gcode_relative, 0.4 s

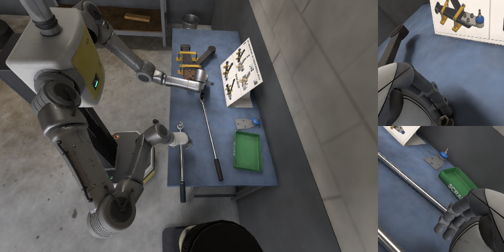R 486 -228 145, 0 0 -100, 99 17 0, 43, tips 14 21 134, 25 81 135, 7 80 136, -11 81 131. L 694 291 16, 0 0 -100, -40 -92 0, 13, tips 16 -35 134, 26 -64 136, 7 -63 135, -11 -47 60. Base. Camera 442 -614 1025, 10 49 -87, 99 -8 7

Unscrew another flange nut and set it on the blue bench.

T1 G91 G1 X0.0 Y0.0 Z0.0 A0.0 B0.0 C0.0 S43.2
T2 G91 G1 X0.4 Y0.9 Z4.3 A0.1 B0.0 C-0.1 S23.7
T2 M100 (thumb) -1.4 7.3 0.9
T2 M100 (index) 0.0 -8.1 -0.2
T2 M100 (middle) 0.0 -7.6 -0.1
T2 M100 (ring) 0.0 1.0 3.1
